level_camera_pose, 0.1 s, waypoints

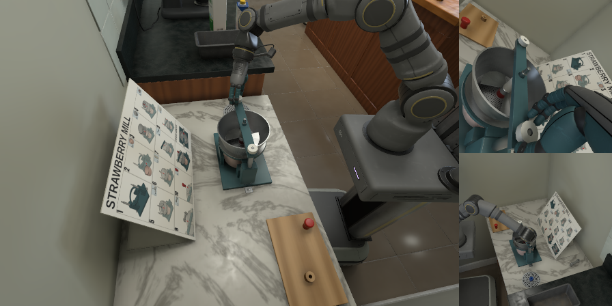R 40 472 576, 0 100 0, -41 0 -91, 33, tips 13 16 104, 20 62 105, 5 61 105. Base. Camera 666, 2 80 60, 100 -3 0
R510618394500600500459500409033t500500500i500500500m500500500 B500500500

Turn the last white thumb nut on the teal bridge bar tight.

R510618394500600500491500400028t500499500i500497500m500495500
